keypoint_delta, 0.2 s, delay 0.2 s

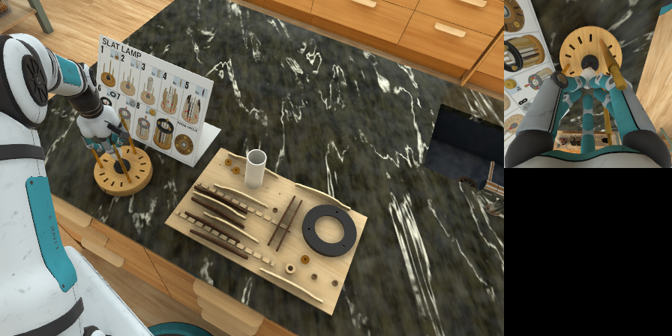R -353 793 592, 2 100 7, -100 2 -5, 22, tips 0 -19 147, 17 -5 147, 10 14 147, -11 16 147, -19 -6 147. Base. Camera 954, 6 83 55, 100 -7 0

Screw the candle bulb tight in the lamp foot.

R504500507482502484509501485t500507500i495502499m497495499r504494499l507502499 B500500500
